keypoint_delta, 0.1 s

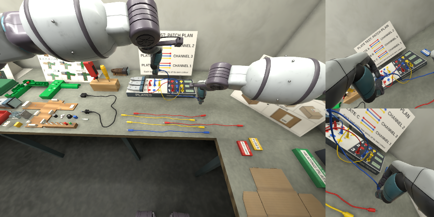R 227 476 455, 9 99 -8, 11 7 99, 0, tips 21 43 153, 25 69 155, 9 56 79. L -33 294 475, -4 100 7, -3 7 -100, 0, tips 24 -44 133, 28 -68 135, 9 -56 79. Base. Camera 1354, 0 78 63, 100 0 0

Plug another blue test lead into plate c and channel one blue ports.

R483482498481499493481501502t503516495i502484494m500500500 L465545494500500500500500500t502489495i503512493m500500500 B500500500
